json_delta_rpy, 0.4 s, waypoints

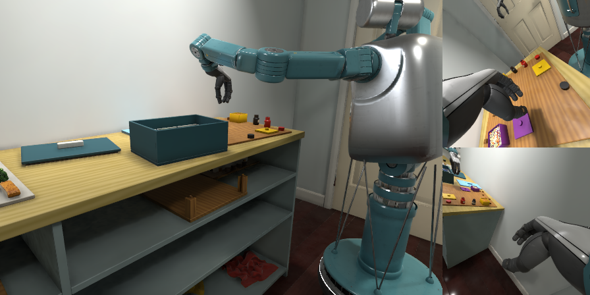R 498 -374 1041, -5 33 -94, 81 57 15, 48, tips 15 15 124, 21 78 126, 4 78 125. L 482 498 953, -1 -3 -100, -33 94 -3, 22, tips 15 -28 124, 24 -65 126, 6 -66 126. Base. Camera -428 1169 1068, 78 -57 -27, -59 -81 2

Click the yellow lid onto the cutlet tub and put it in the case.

{"right": {"position": {"x": 0.6, "y": 2.0, "z": 0.7}, "rotation": {"roll": -0.2, "pitch": 0.1, "yaw": 0.0}, "thumb": {"thumb_x": 0.3, "thumb_y": -0.6, "thumb_z": 0.0}, "index": {"index_x": 0.0, "index_y": 0.1, "index_z": 0.2}, "middle": {"middle_x": 0.0, "middle_y": 0.2, "middle_z": 0.0}}, "left": {"position": {"x": 0.5, "y": 1.8, "z": -1.4}, "rotation": {"roll": -0.2, "pitch": 0.0, "yaw": 0.0}, "thumb": {"thumb_x": 0.2, "thumb_y": -0.1, "thumb_z": 0.0}, "index": {"index_x": 0.0, "index_y": 0.1, "index_z": 0.0}, "middle": {"middle_x": 0.0, "middle_y": -0.1, "middle_z": 0.0}}, "base": {"forward": -2.9, "left": -7.7, "turn_left": -0.5}}
